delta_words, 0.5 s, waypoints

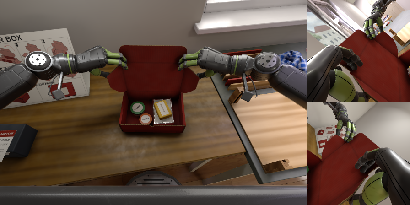R 123 392 383, -55 76 35, -78 -62 12, 53, tips 13 12 124, 24 80 125, 6 79 125, -10 40 66, -21 39 60. L -130 391 388, 57 75 35, -77 63 -10, 53, tips 14 -11 124, 24 -80 125, 6 -80 125, -10 -40 66, -22 -39 60. Base. Head 0 57. Camera 1408, 0 84 54, 100 0 0

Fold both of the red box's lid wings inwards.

R left 29 down 1 near 21 tipaway 17 cw 2 tipleft 3 close 15t506505500m500502500r500500500l500500500 L right 27 down 1 near 22 tipaway 16 ccw 2 tipright 3 close 15t505495500i500500501m500499500r500500500l500500500 B500500500
